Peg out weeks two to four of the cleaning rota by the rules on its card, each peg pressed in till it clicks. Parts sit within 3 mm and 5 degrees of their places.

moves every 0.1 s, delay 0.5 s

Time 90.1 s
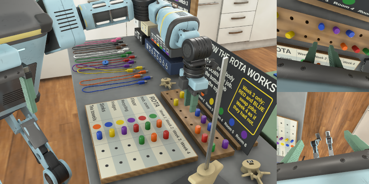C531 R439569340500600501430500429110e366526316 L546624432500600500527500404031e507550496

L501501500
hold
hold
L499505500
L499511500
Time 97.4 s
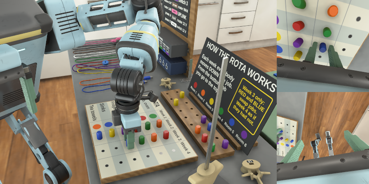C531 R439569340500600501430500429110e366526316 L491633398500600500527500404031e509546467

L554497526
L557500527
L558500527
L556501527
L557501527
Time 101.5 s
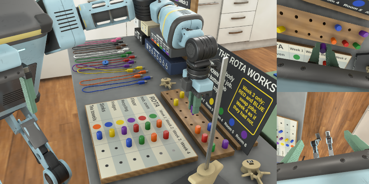C531 R439569340500600501430500429110e366526316 L542620421500600500527500404017e509547488

L443501474e500493473
L446502475
L452504479
L462505483
L473507488
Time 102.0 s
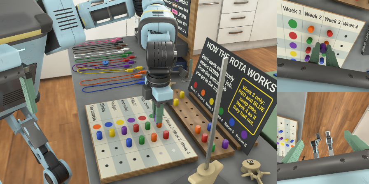C531 R439569340500600501430500429110e366526316 L511619408500600500527500404017e508543483

L483507492e500504487
L491506496e502508495
L496504498e502507499
hold
hold
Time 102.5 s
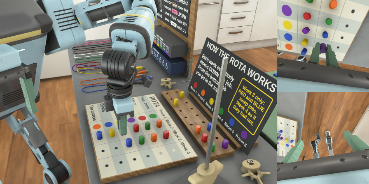C531 R439569340500600501430500429110e366526316 L485621397500600500527501404017e507539467

hold
hold
L501510500
L501520500
L500520500e503513497
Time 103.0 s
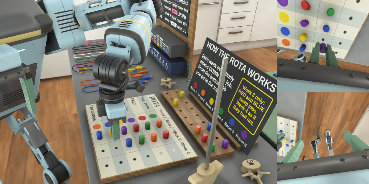C531 R439569340500600501430500429110e366526316 L481623396499600500527500404017e507542464

L500516500e503516498
L500514500e503514500
L500514500e503513501
L500513500e502510500
L501515500
L501515500500500500500
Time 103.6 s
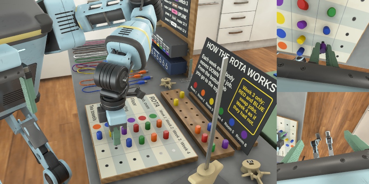C531 R439569340500600501430500429110e366526316 L482629395499600500527501404017e508545462

hold
L501506500
L501500500
L500499500
hold
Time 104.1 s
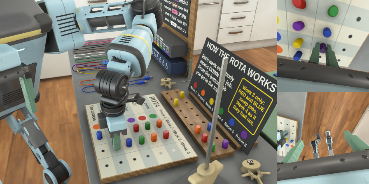C531 R438569340500600501430500429110e366526316 L481635395500600500527500404017e509550462

hold
L501499500500500500514
hold
hold
hold
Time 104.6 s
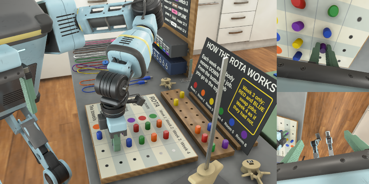C531 R439569340500600501430500429110e366526316 L481635395500600500527500404017e509550462

L499497500
L499491500
L502485503
L506480507
L513479516
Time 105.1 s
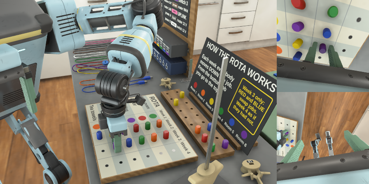C531 R439569340500600501430500429110e366526316 L482634395500600500527500404031e509550462

L522483528e502497540
L531490539e501504551
L536496545e498508556
L539499548
L539500548
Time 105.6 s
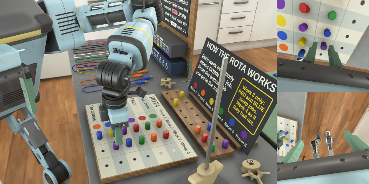C531 R439569340500600501430500429110e366526316 L483627397500600500527500404031e508547465

L538501548
L539501548
L539500548e484517541
L539500548
L539501549
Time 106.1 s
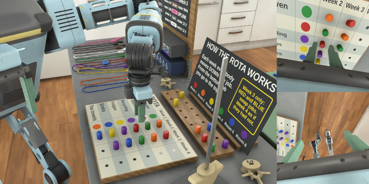C531 R439569340500600501430500429110e366526316 L502623419499600499527500404031e508548492

L539500548
L536502545
L531503539
L526504531
L520505524
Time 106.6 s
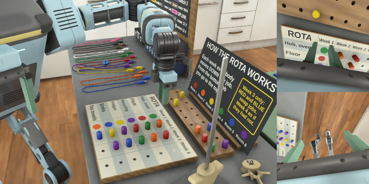C531 R439569340500600501430500429110e366526316 L524623445500600499527499404031e500556516

L513505516
L507505508
L503503503
L501501501
hold
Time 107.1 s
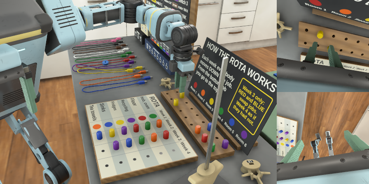C531 R439569340500600501430500429110e366526316 L542625466500600499527499404031e494561526

hold
L500506500
L500512499
L500516499
L500518500
L500514500
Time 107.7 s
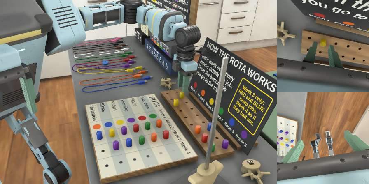C531 R439569340500600501430500429110e366526316 L545626469500600500527500404031e494561527

L500509500
hold
L500501500
hold
hold
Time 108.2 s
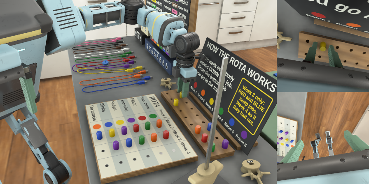C531 R439569340500600501430500429110e366526316 L545634469500600500527500404031e494562526

L500500500500499500470
hold
hold
hold
L500496500
L500491500
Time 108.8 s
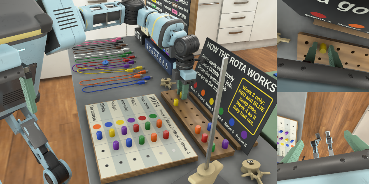C531 R439569340500600501430500429110e366526316 L545635469500600500527500404030e495562526

L499484498
L496477496
L490474489
L481473479
L472479468
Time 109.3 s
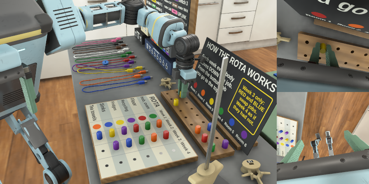C531 R439569340500600501430500429110e366526316 L545634469500600500528500404017e495562526

L464487460
L460495456e512491484
L459498455e514491478
L459500454e516490473
L459500454e516486469
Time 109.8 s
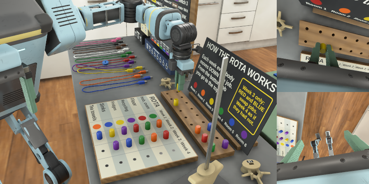C531 R439569340500600501430500429110e366526316 L538621463500600500528500404017e494560527

L459500454e516483464
L459499454e516484456
L458500454
L459501454
L459500454
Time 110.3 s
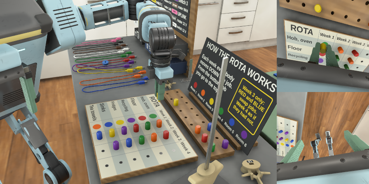C531 R439569340500600501430500429110e366526316 L516619439500600500527500404017e500555516

L459500455e504489443
L462502458499501500500e501495446
L466504463e498498451
L473505470e496499459
L480507478e496502469
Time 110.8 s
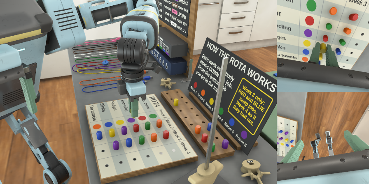C531 R439569340500600501430500429110e366526316 L493619415500600500528500404017e508546491

L488506486
L494506493
L498504497
hold
hold
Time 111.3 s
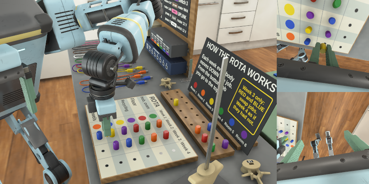C531 R439569340500600501430500429110e366526316 L474621396500600500527500404017e507542463

hold
L500510500
L500519500e503517497
L501519500e504521499
L501515500e503517500
L500514500
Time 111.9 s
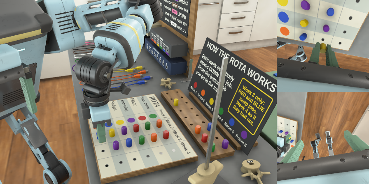C531 R439569340500600501430500429110e366526316 L472623393500600500527500404017e506543458

L500513500
L500513500
L500515500
L500515500
hold
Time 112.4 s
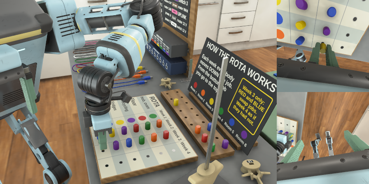C531 R439569340500600501430500429110e366526316 L472631393500600500527500404017e508551457

L500505500
L500500500
L500499500
hold
hold
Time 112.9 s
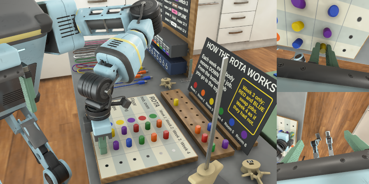C531 R438569340500600501430500429110e366526316 L472635393500600500527500404017e508553456

hold
L500499500500500500514
hold
hold
hold
L500499500
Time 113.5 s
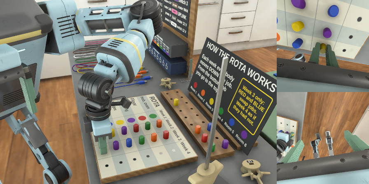C531 R439569340500600501430500429110e366526316 L472635393500600500527500404017e508552456

L500494500
L501489501
L504483504e501495509
L509479509
L518481518
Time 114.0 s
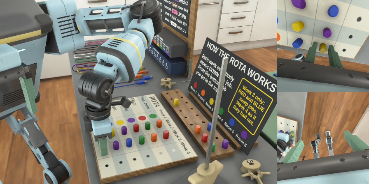C531 R439569340500600501430500429110e366526316 L472634393500600500527500404031e508552456

L527486528
L535492536
L539497540e500505553
L540500541e497509553
L541500542e493510552
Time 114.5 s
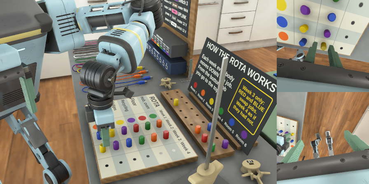C531 R439569340500600501430500429110e366526316 L475626395500600500527500404031e508549460

L541500542e491511549
L540500541e489512543
L541501541
L540503542501499500500
L541500542
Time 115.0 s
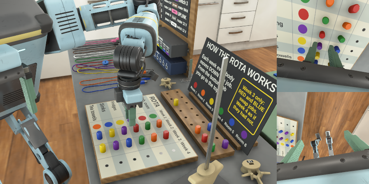C531 R439569340500600501430500429110e366526316 L495623415500600499527499404031e509549487

L540500541
L535502536
L530504531
L524504524
L517504517e497506505
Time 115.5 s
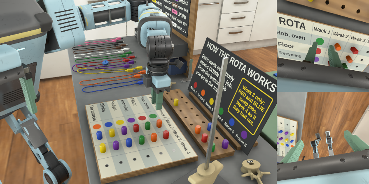C531 R439569340500600501430500429110e366526316 L518623437500600499527500404031e503555511

L510504510
L505504505
L502502501
hold
hold
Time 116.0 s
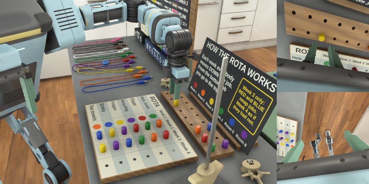C531 R439569340500600501430500429110e366526316 L535625454500600499527500404031e498558521

L500506499
L499512499
L499516500
L500517500
L500514500
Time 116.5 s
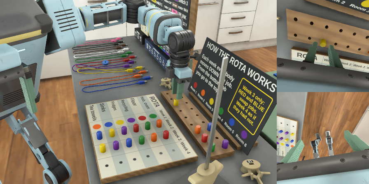C531 R439569340500600501430500429110e366526316 L537626456500600500528500404031e497560522

L500509500
L500504500
hold
hold
L500500500500500500470
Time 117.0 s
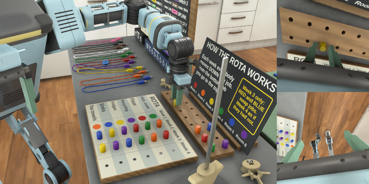C531 R439569340500600501430500429110e366526316 L537633455500600500527500404031e498560520

hold
hold
hold
hold
hold
L500497500
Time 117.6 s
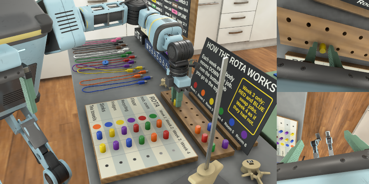C531 R439569340500600501430500429110e366526316 L537635455500600500528500404023e498560520

L500492500
L499484498
L499477495
L498473485
L496473472
L494479458e516488471
L493488447
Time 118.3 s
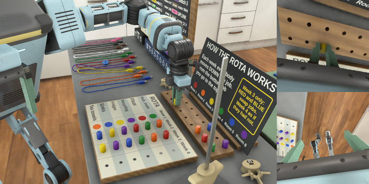C531 R439569340500600501430500429110e366526316 L537633455500600500528500404017e498560520

L491495442
L491498441
L491500440
L491501440e510496446
L492502444
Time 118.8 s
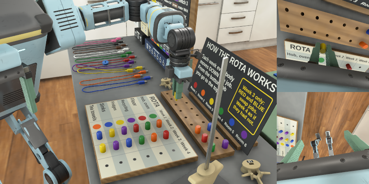C531 R439569340500600501430500429110e366526316 L535620444500600500527500404017e502555513

L493504452
L494505462
L495507472
L498506482
L499506490
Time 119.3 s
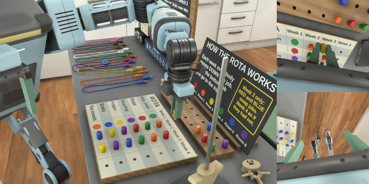C531 R439569340500600501430500429110e366526316 L529619412500600500528500404017e509550485

L500504496
hold
hold
hold
L500509500
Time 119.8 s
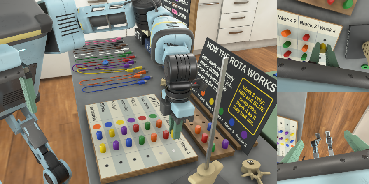C531 R439569340500600501430500429110e366526316 L525622393500600500528500404017e509550467

L500518500
L500519500
L500515500
L500514500
L500514500
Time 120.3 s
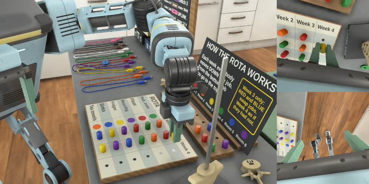C531 R439569340500600501430500429110e366526316 L525624392500600500528500404017e509551466

L499514501e501510498
L499515501
L500514501
hold
L500506501
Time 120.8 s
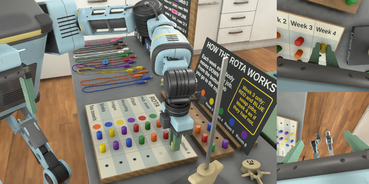C531 R439569340500600501430500429110e366526316 L525632391500600499528499404017e510554464

L499501501
L499499501
hold
hold
L500499500500501500514
